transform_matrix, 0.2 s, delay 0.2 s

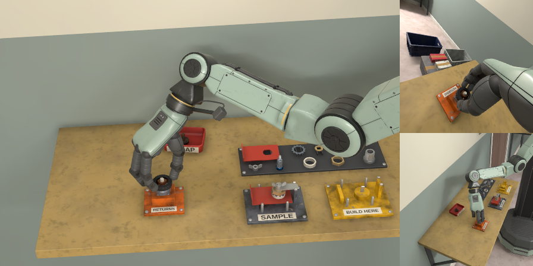R 636 -361 72, 1 8 -100, 94 35 4, 36, tips 20 27 149, 31 82 150, 8 82 150, -13 52 67. Camera 703 738 1094, -11 -77 -63, -98 18 -4
matrix: -0.353 0.936 0.010 0.636 0.933 0.351 0.078 -0.361 0.070 0.037 -0.997 0.072; gripper: 0.036; thumb: 0.020 0.027 0.149; index: 0.031 0.082 0.150; middle: 0.008 0.082 0.150; ring: -0.013 0.052 0.067

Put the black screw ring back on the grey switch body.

matrix: 0.055 0.998 0.040 0.636 0.996 -0.057 0.069 -0.360 0.071 0.036 -0.997 0.071; gripper: 0.020; thumb: 0.020 0.037 0.147; index: 0.031 0.078 0.149; middle: 0.008 0.076 0.148; ring: -0.013 0.051 0.068
